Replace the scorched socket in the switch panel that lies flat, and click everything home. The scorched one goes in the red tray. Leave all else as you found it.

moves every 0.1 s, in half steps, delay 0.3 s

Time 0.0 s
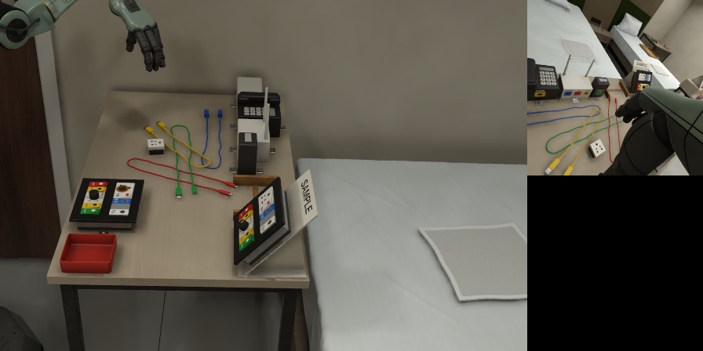C533 R432690682503600503570500429115t519487648i527625649m505626650r484626645e358654630

hold
B503500495
B509500483
B516500468
R508502494 B521499457
B523499454
B521499460
B515500472
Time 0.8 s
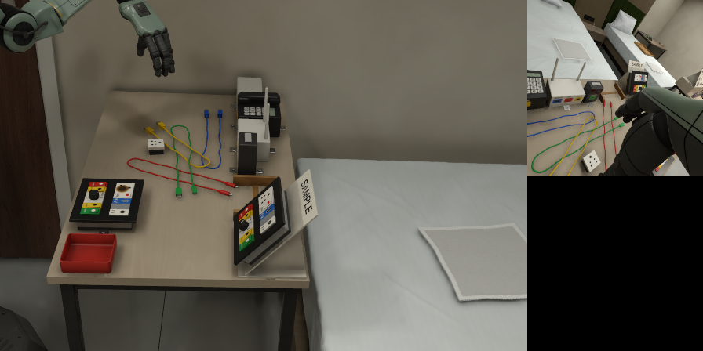C533 R443690671504600503565499424115t519487648i527625649m505626650r484626645e364654626

B506500487
R492496506
hold
R499500502
hold
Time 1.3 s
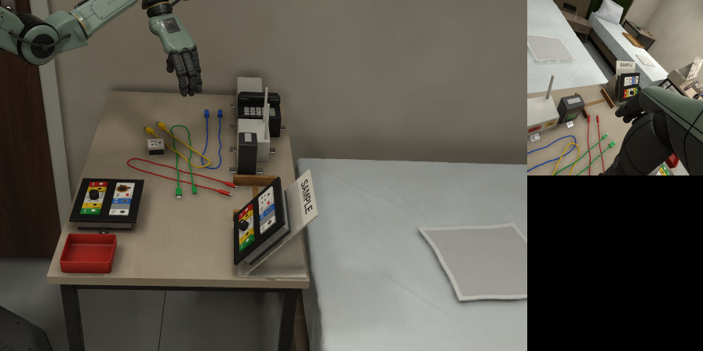C533 R462690650503600503556501417115t519487648i527625649m505626650r484626645e379654613

hold
hold
hold
hold
R501508498e500508500
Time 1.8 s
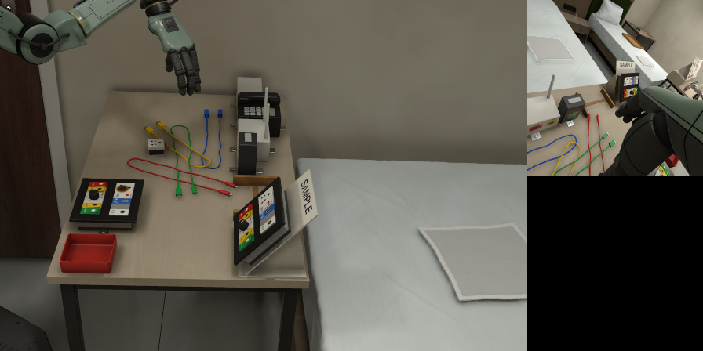C533 R461690651504600503557500418115t519487648i527625649m505626650r484626645e379654613

R501524498e500524500
R500540500e500538500
R499550502e498544499
R500550500e498544499
R500542500e500542500
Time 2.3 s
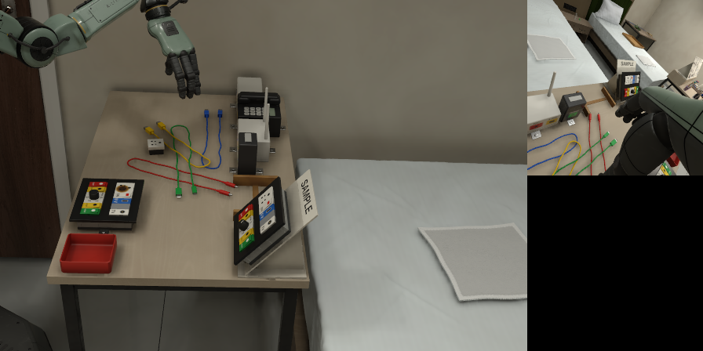C533 R461694651504600503557500418115t519487648i527625649m505626650r484626645e379656613

R498530499e502540501
R500514500e502526501
R500502500
hold
hold
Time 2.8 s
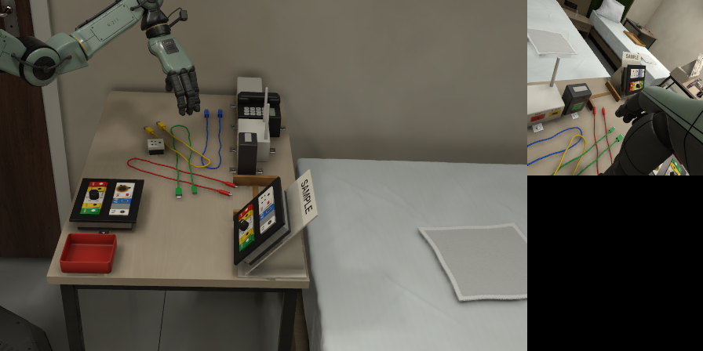C533 R461705651504600503557500418115t519487648i527625649m505626650r484626645e378668613

hold
hold
Rt500497499i500505498m500502499
Rt500487494i500515492m500510495r500505497
Rt500477487i500524484m500515490r500510493
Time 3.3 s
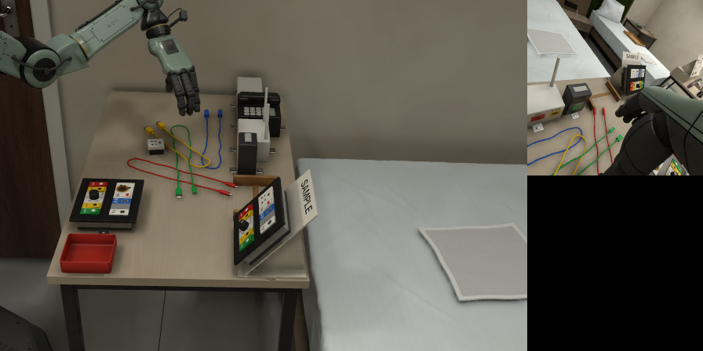C533 R461705651504600503557500418115t519487648i527625649m505626650r484626645e379669613

Rt498476483i500525481m500523482r500520486
Rt497482485i500517483m500521482r500521484
Rt501492491i500508490r500514489
Rt502496495r500510491
Rt502499498r500506494
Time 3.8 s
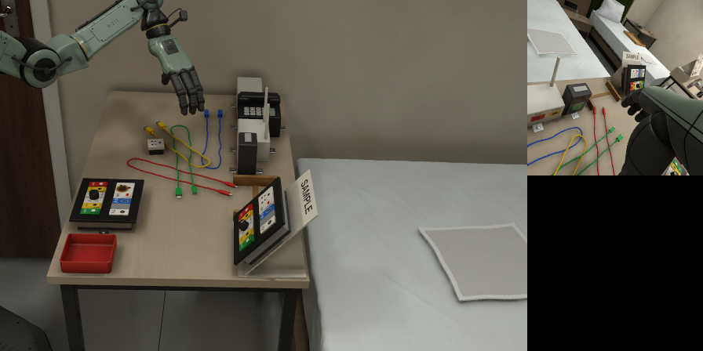C533 R461705651504600503557500418115t518462633i527650633m505646635r484642635e379669613

R500500497t500501500i500499501m500498501r500501499
R494502489504496493500i500499501m500499501
R486504480510490485500t500508506i500495503m500497501
R478508468510486482500t500502501i500498502m500498502
R474508459509484481500t500505504i500497502m500498501
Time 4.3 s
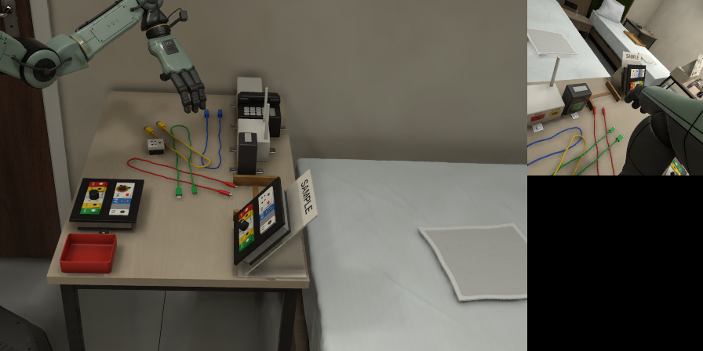C533 R461705651505600503557500418115t520457626i527654627m505655627r484654624e379669613

R471510457507482480500t500498498i500501500m500500501
R470512455507480480500i500501500m500500501
R468516448504478480500t500498498
R462516440501476480500
R459518435499474480500
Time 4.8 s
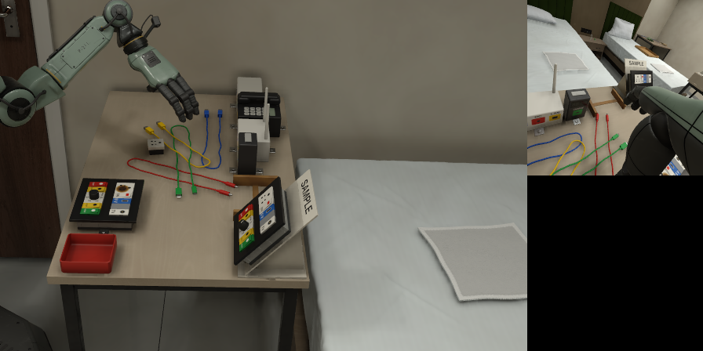C533 R455707641521597514568496427115t520461629i527652629m505653629r484653625e365688600

R455520432494472482500
R454522428490472484500
R452524421486470488500
R450526417483468496500
R450528417480468504500
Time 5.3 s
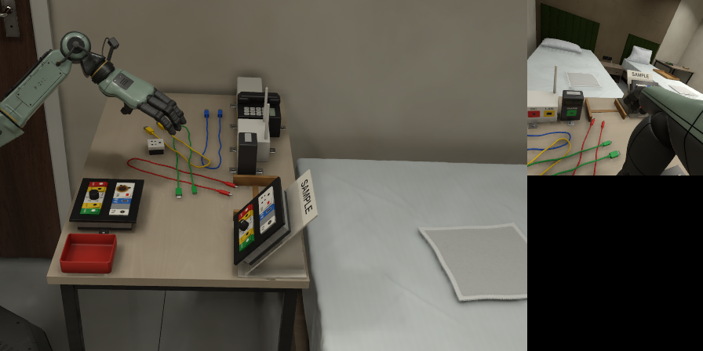C533 R444711625534592519583481447115t519460628i527652629m505653630r484653625e345705577

R452530418480468511500
R454532418479468519500
R456536419478470529500
R461540426480472538500
R468544436483474544500
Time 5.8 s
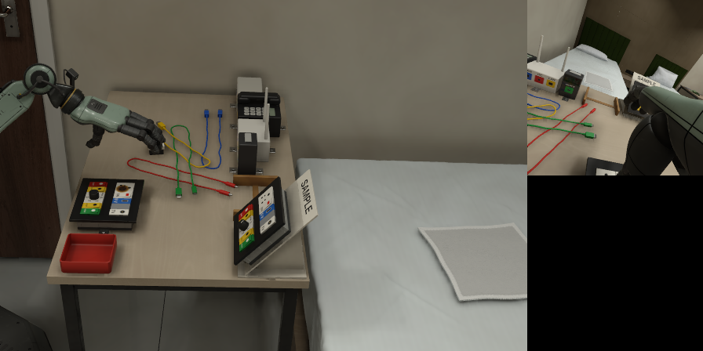C533 R430719602526596513595477479115t519460628i527652629m505653630r484653625e322710556

R480542453487482539500
R488536474491490529500
R495524488496496517500
R498508496
hold
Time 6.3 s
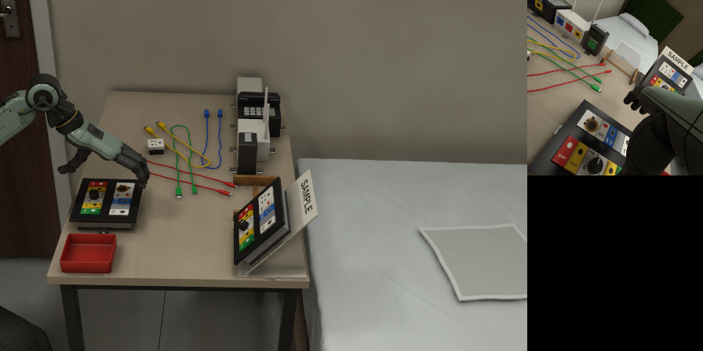C533 R420730584491600501600509503115t519460628i527652629m505653630r484653625e322710555

hold
hold
hold
Re506508502
Re509516502
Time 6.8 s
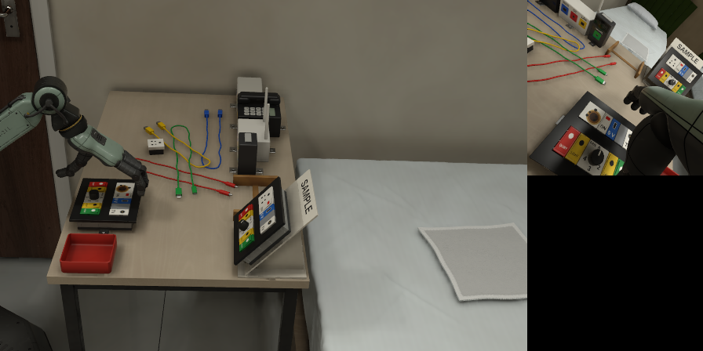C533 R420732583486599500599514504115t519460628i527652629m505653630r484653625e324710556

R500500500
hold
hold
hold
R513514506498498514500
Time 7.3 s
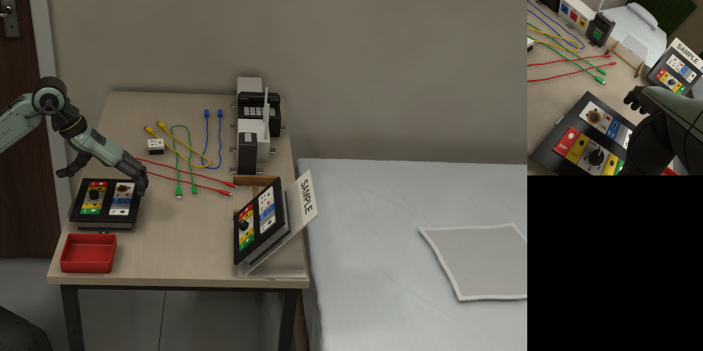C533 R420732583486599500599514503115t519460628i527652629m505653630r484653625e325712556

R528528511498496527500
R528530508497498531500
R516526503498498530500
R504524501499500526500
R496522499500500521500
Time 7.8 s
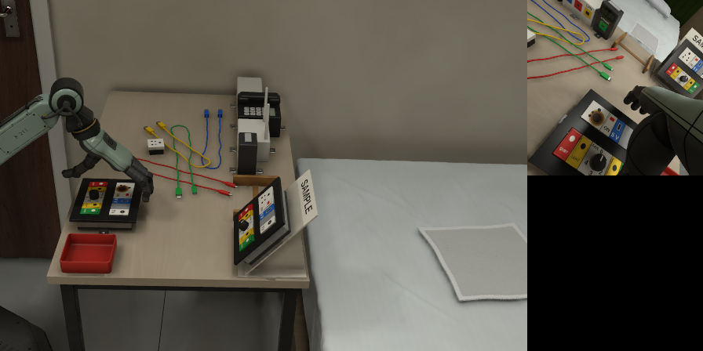C533 R423736585473596498596527505115t519460628i527652629m505653630r484653625e333711558

R486514498499500513500
R477506499
R482494500
R493486499500500500500
R498482499
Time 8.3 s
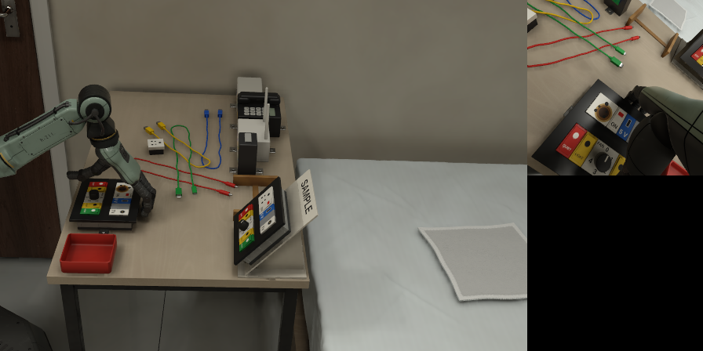C533 R421741585455589497589545505115t519460628i527652629m505653630r484653625e344709561

R500482500i500496503
R497486500i500495503
hold
Ri500495503
hold
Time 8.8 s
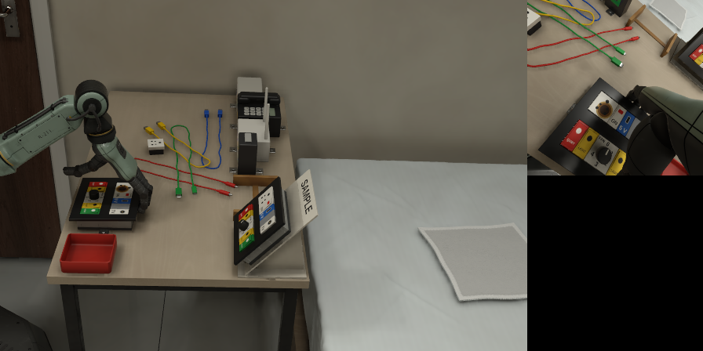C533 R420738585454589497589546505115t519460628i527655628m505653630r484654625e344709561

Ri500495503
R503508500501500493500
R508516499500500484500i500494504
R508520499501500474500
R507520501502500464500
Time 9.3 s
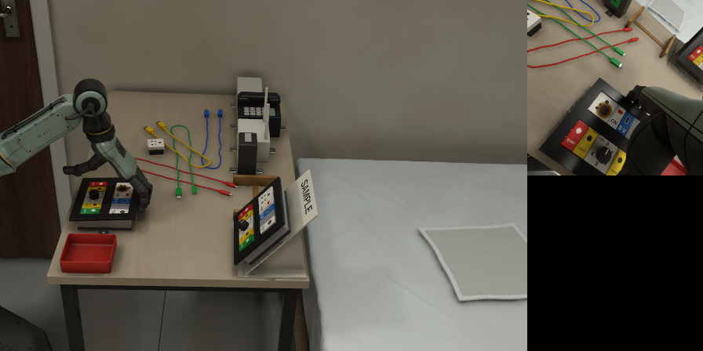C533 R420738585455589497589545505115t519460628i527653628m505653630r484653625e344709561

R502520501502500462500i500502499
R496522499502500462500i500504498
R496520499502500464500
R496516499502500470500
R497508500503500481500i500501499
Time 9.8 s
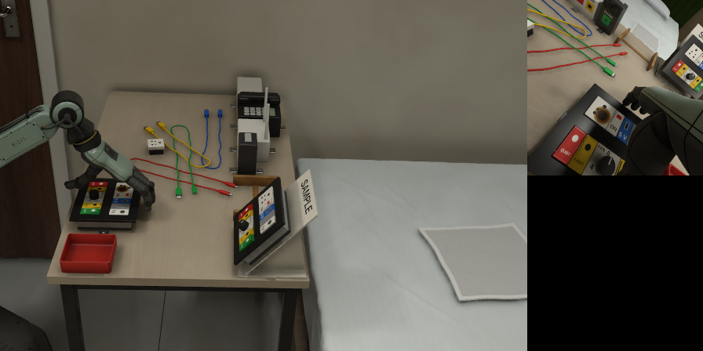C533 R423744585482598498598518505115t519460628i527650631m505653630r484653625e329712557

hold
R500502500
R500502500
Rt500502501i500498502m500498502r500499501
Rt500504506i500494505m500495505r500495505
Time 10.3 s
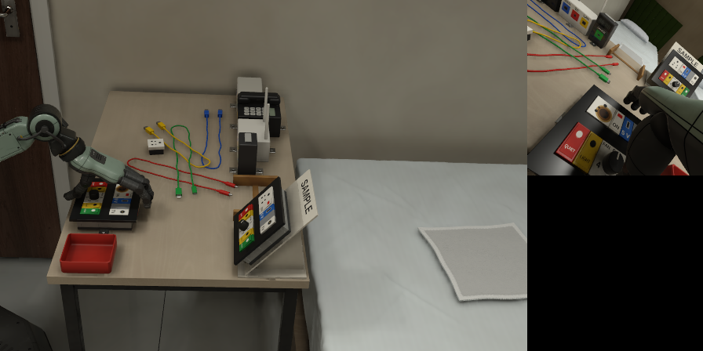C533 R423746585500600500600500505115t519460628i527653629m505653630r484653625e314712553

Rt500508508i500491508m500492508r500492508
Rt500509508i500489509m500490509r500490509
Rt500501500i500489508m500489508r500489508
Rt500497495i500492506m500489507r500489508
Rt500501500i500498501m500499500r500494504
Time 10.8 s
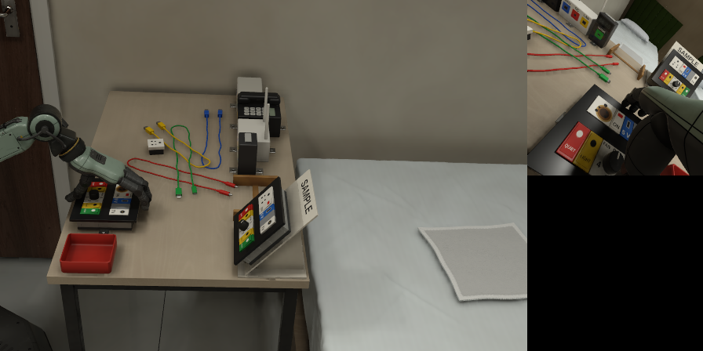C533 R423746585500600500600500505115t519464633i527645635m505646637r484647632e314712553

Rt500508505i500498500m500501498r500499500
Rt500511507i500494501m500499498r500497501
Rt500511506i500492502m500497500
Rt499508505i500491504m500495502r500496502
Rt499505503i500488506m500493503r500494502
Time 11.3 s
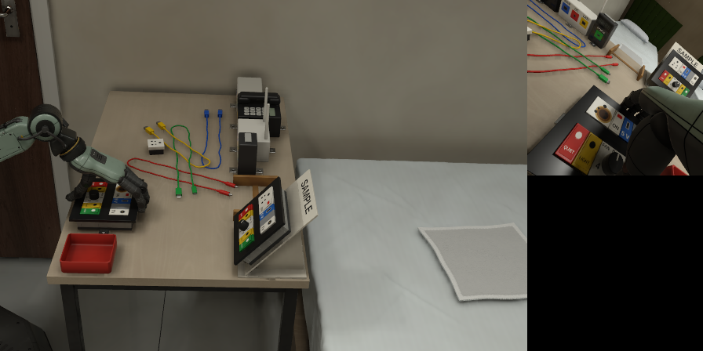C533 R423746585500600500600500505115t520464633i527640639m505640641r484639638e314712553

Rt498504502r501492503
Rt497504501
hold
Rt496503501i500487505
R500500500500500494500
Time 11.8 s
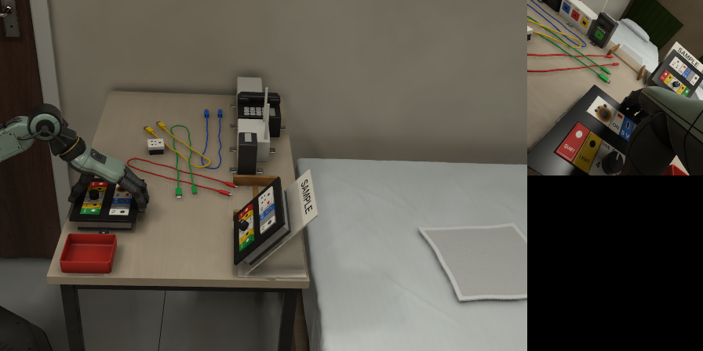C533 R423746585500600500600500505115t521469637i527641639m505640641r484639638e314712553

R500498500499500492500
R497496500501500487500
R497494500500500482500
R496492499501500477500
R494488500501500477500
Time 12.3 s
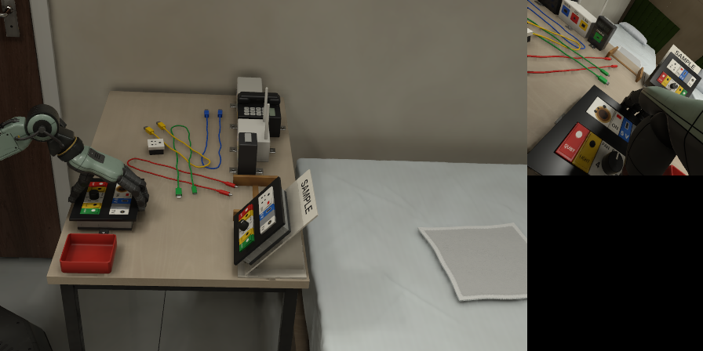C533 R423745585503600500600497505115t521469637i527641640m505640641r484639638e313712552

R494488500502500486500m501493502r501492503
R497484500
R500472500i500486505
R504460501
R519452503503500497500
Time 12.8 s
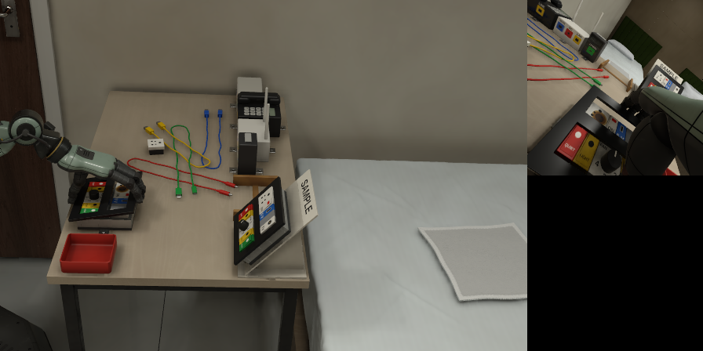C533 R422742585519598501598481505115t521469637i527641640m505640642r484639638e304711548

R537450506504500493500
R566462512505500491500
R592476516508500488500
R605488519507500485500
R605494519506500487500
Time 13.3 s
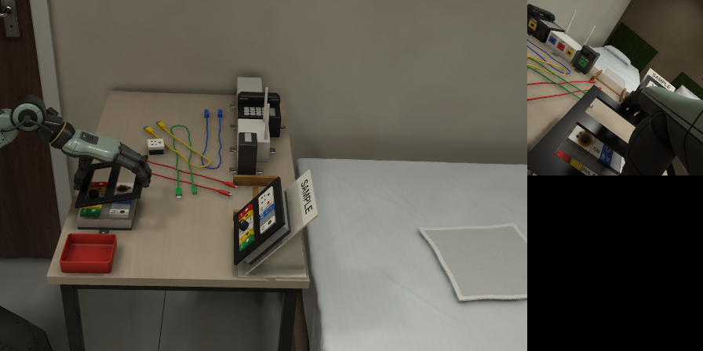C533 R428731586523597503597477505115t521469637i528640640m506640642r484639638e308711550

R604500521505500488500
R606506521503500487500
R606510521502500489500
R606512521
R606514521500500500500
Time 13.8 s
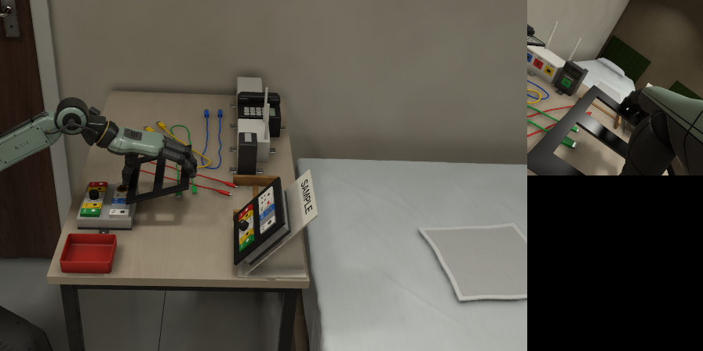C533 R457729592533594508594467504115t521469637i528640640m506639642r484639638e329712557

R606516521499500504500
R601516518496500510500
R593518517495500515500
R581518517495500515500
R565518514495500515500
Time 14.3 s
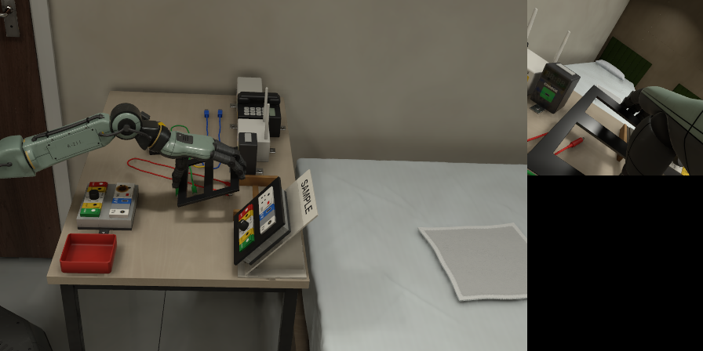C533 R487733597533594508594467504115t521469637i528640640m506639642r484639639e355706564

R555518510496500517500
R552518511496502517500
R543516508495502515500
R529516506497500513500
R523516504498500511500
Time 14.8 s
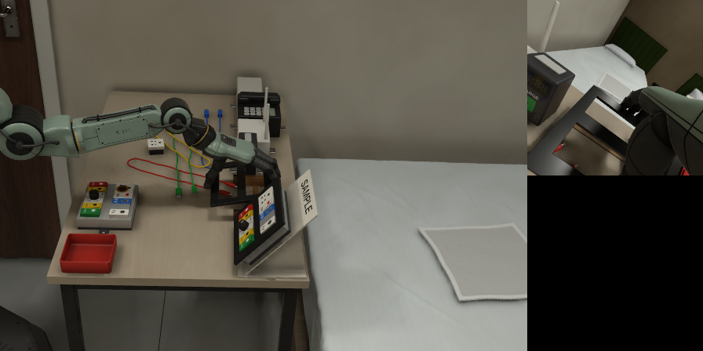C533 R506738601517599504598483505115t521469637i528640640m506639642r484638639e381691570

R523516504496500510500
R522516506496500510500
R517518504498500509500e546444511
R511522502498500506500e537450509
R503518500499500504500
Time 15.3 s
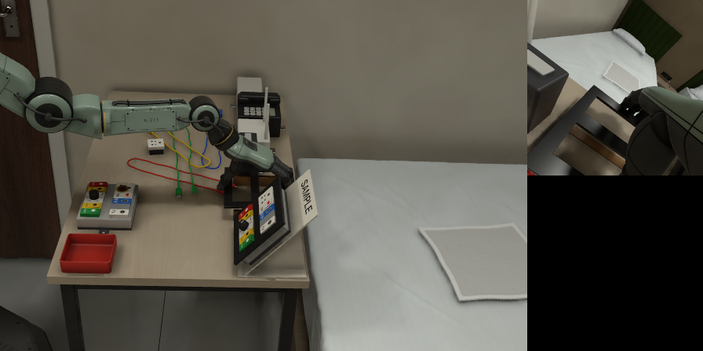C533 R513743602504600501600496505115t521469637i528640640m506639642r484638639e397675574

R500506500
hold
hold
R500504500t498503501i500491504m501495501r500494502
Rt499501500i500497501m500498500r500498501
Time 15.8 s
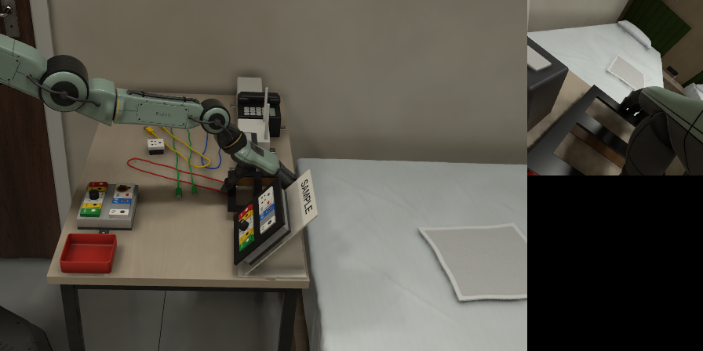C533 R515747603499600500600501505115t521469637i528640640m506639642r484638639e406663576

R500504500t500499500i500500499m500501500r500501500
R500502500i500500499r500500499
R500488500t499499499i500500499m500500499r500500499
R500472500500500497500t499498499i500501500m500501499r500501499
R494468500501500493500t500495497i500503498m500503497r500503498
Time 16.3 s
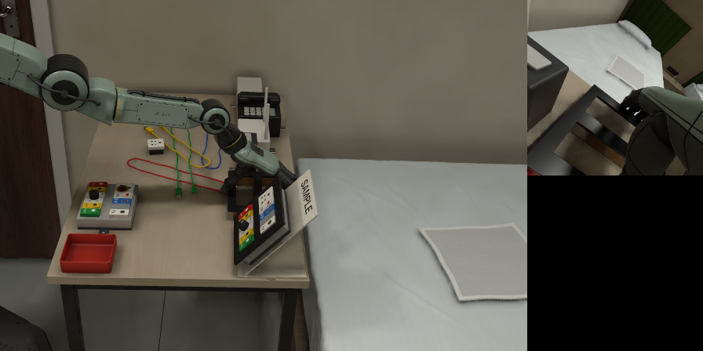C533 R515747603499600500600501506115t521467637i528641638m506641641r484640638e406662577

R487472499504500490500t500494493i500506495m500508493r500508494
R483476498504500490500t500498497r500509492
R484476497502500489500t499501499r500506494
R480480499503500487500
R469482497506500484500
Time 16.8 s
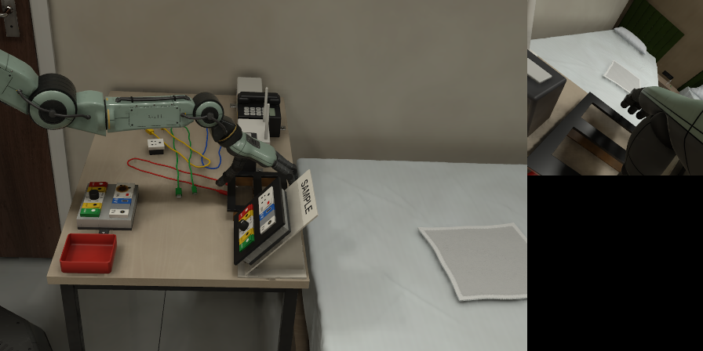C533 R514740603505600501600495505115t521461632i528646635m506646636r484646633e399673575

R459484496506500481500
R453484496506500481500
R453484496506500481500
R440484496506500478500
R423484494506500478500
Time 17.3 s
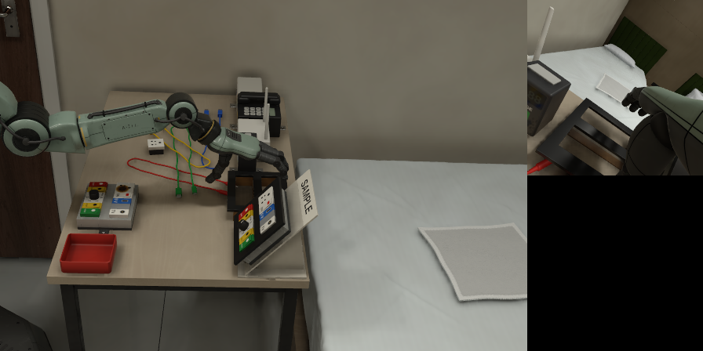C533 R506734602520598505598480505115t520463632i528648633m506649634r484650629e384689572

R412484492507500480500
R403486493506500484500
R400488493505500491500
R400490493
R403492493500498506500
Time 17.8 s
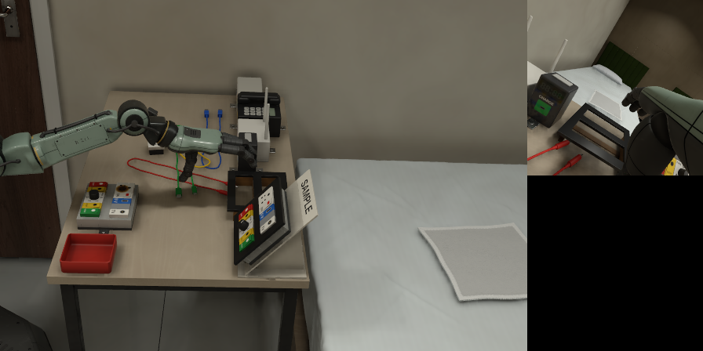C533 R487729600539591510592460503115t520463632i528648633m506649634r484650629e359705566

R403494493498498514500
R405494494494500522500
R403496496492500528500
R409500495491500535500
R416504496490498539500
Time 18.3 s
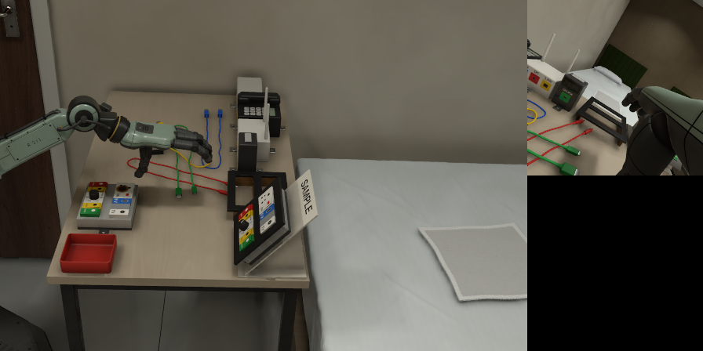C533 R459726598536593511593463503115t520463632i528648633m506649634r484650629e335712560

R432510499488498538500
R453514499488500532500
R476512500492500522500
R492506501
hold
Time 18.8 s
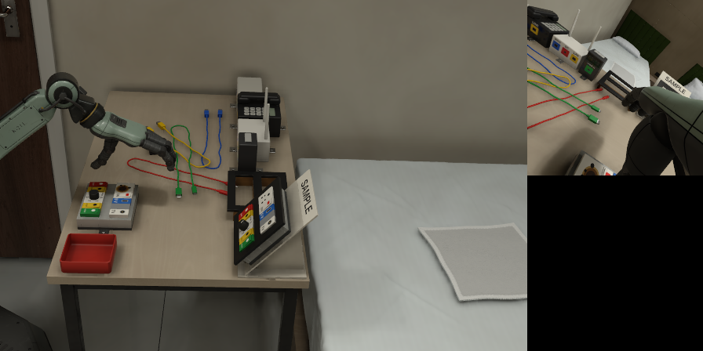C533 R436727597507600502600493505115t520463632i528648633m506649634r484650629e331712559

hold
hold
Rt500502502i500498503m500499501r500498501
Rt500509508i501491510m501493506r499477507
Rt501516512i502483513m502485511r500425498
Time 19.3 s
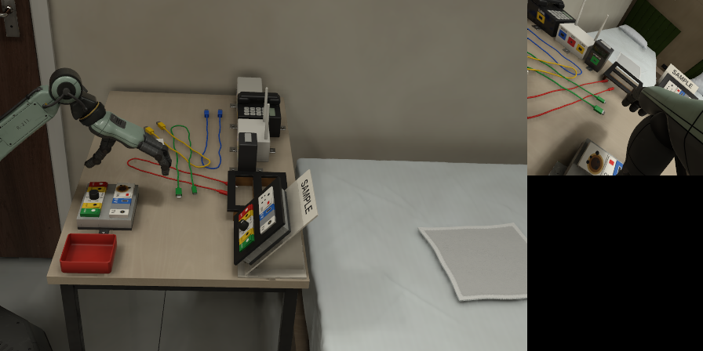C533 R433729597501600500600499505115t520463632i528648633m506649634r484650629e334712560

Rt501519512i503481512m502481514r502411468
Rt500515508i502486507m502484510r503434448
Rm501491505r503474459
Rt499503501
Rr500499493
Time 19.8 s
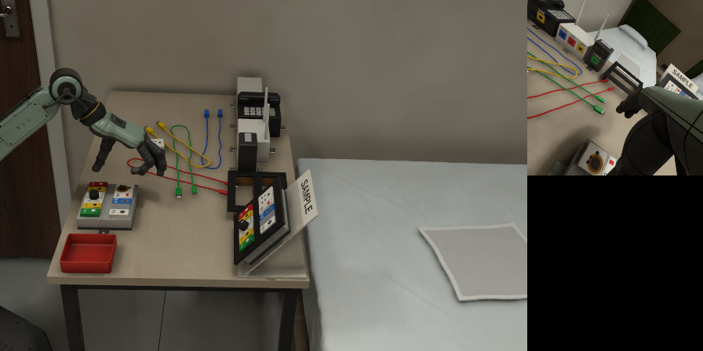C533 R434729597500600500600500505115t521481645i531631647m508632647r484562613e334712561

Rt500506501i500498501m500498500r500499495
R503508500500500503500t500510501i500495501m500494500
R507518501500500506500t500512501i500492501m500491500
R510524501t500510500i500491500m500490500
R508524499500500503500t500505500i500490500m500490500
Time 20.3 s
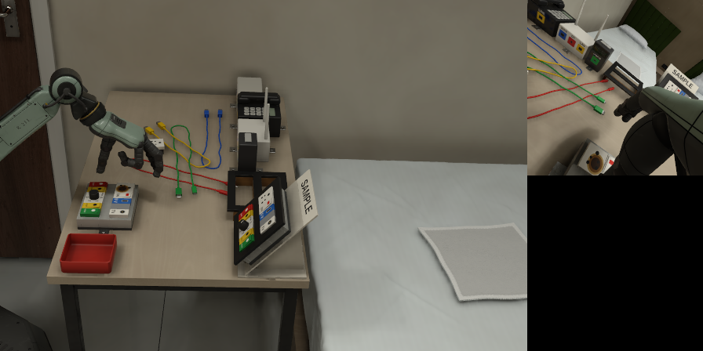C533 R434729597500600500600500505115t520490648i531624650m508625650r486549581e334712561

R503522500500500503500t500505500i500491500m500495500
R502520501500500503500i500496500m500495500
R500518500t500505500i500501500m500498500
R500512500500500503500t500513500i500497500m500494500r500500497
R500510500t500499500i500498500m500498500r501500500
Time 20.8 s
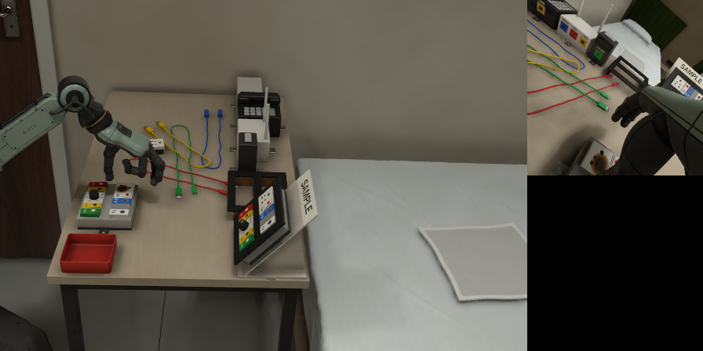C533 R435735597496600500600504505088t520503649i531609650m508612650r486548580e335712561

R500510500500500503500t500496500r500500501
R500510500
R503510500500500503500
R501520498
R501526498
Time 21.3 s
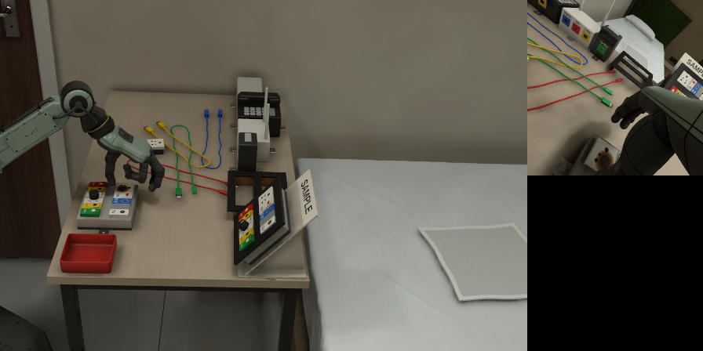C533 R435739597493600500600506505082t520506649i531607650m508607650r487548580e335712561

R510520501
R520508501
R526504501t500502500
R526502501500500497500
R517492502501500487500t500510501
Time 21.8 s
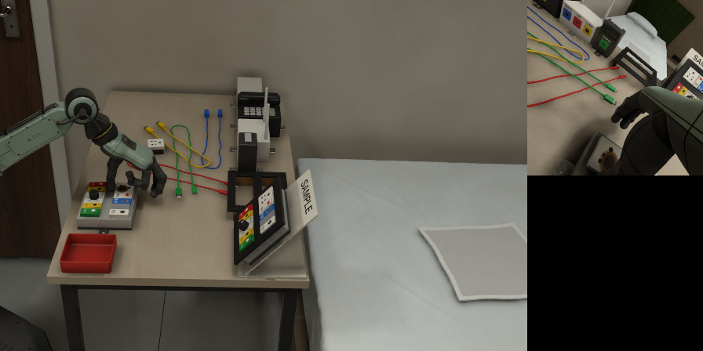C533 R437743597492600500600508505087t519501648i531607650m508608650r486548580e335712561

R510484501501500477500t500515501
R507478501501500474500t500518501
R506476502501500472500t500521501
R504476501501502472500t499523501
R504480501501500474500t499524500
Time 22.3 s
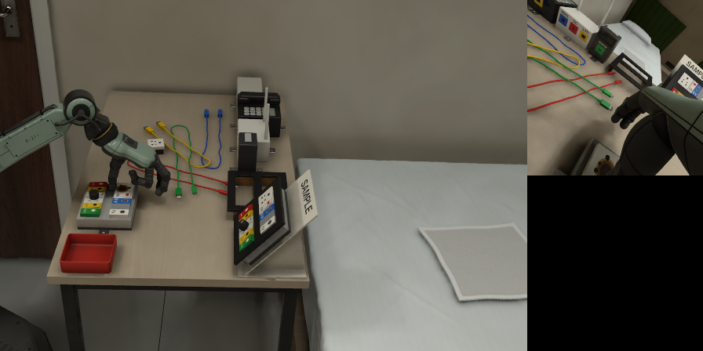C533 R439742597501600500600499506096t520493648i531607650m508608650r486548580e334712560

R509484502502500483500t500526500
R511488502t500527500
Rt500528499
Rt500529499
R514490502t499515501m500498500
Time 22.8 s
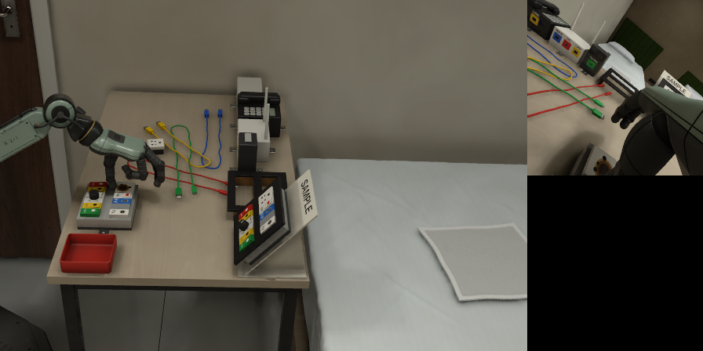C533 R438738597519598500598481505093t520496648i531607650m508608650r486548580e324713556

R504492501502500501500t500506501i500496500m500495500
R494494500501500508500t500504501i500493500m500492500
R484498500500500516500t500503501i500490500m500490500
R477500499498500517500i500490500m500489500
R483496498499500513500t500501500i500501500m500501500
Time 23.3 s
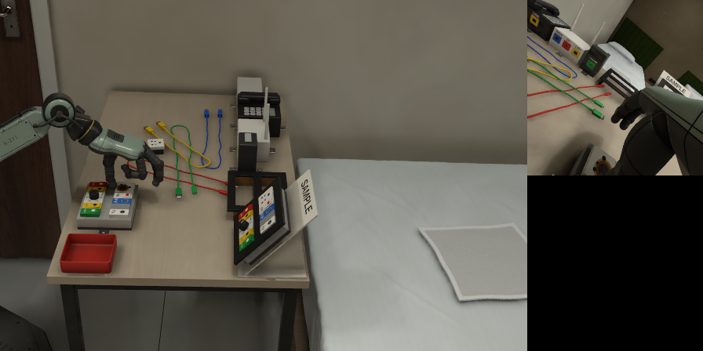C533 R438737597517598501598483505086t520499648i531605650m508604650r486548580e324713556

R490496499501500508500t500517500i500496499m500496499r500500498
R493498499499500507500t502538497i499486498m500487496r500500496
R493498499499500507500t504555489i498474495m499475493
R494498500500500506500t499494500i500501501m500502502r500500502
R496498499499500504500t498479502i501509502m500509504
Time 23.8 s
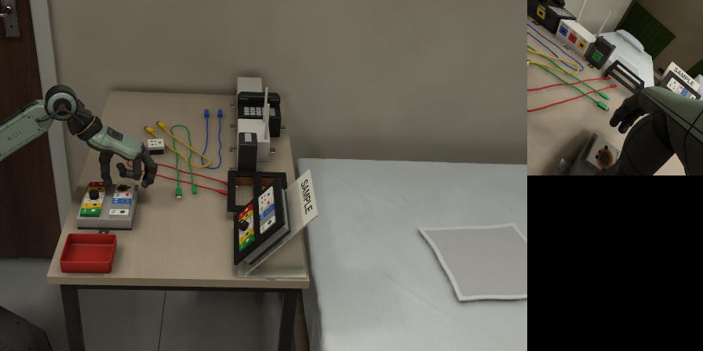C533 R433737597506600500600494505065t520510649i531595650m508594649r486548579e327713557

R496500499499500504500t498477504
R497500500500500503500t500504500i500499500m500499500
R497498500500500503500t500503500i500501500m500501500
R497498500500500503500
hold
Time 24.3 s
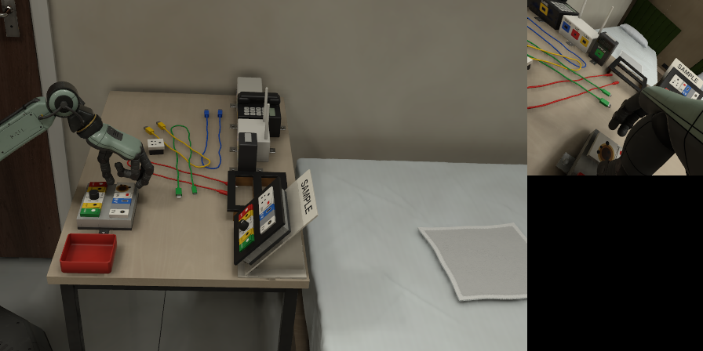C533 R431737596501600500600499505052t519519649i530590650m508590650r486548580e328713558

R500502500
R500504500t500499500
R500504500
R500504500
R500506500
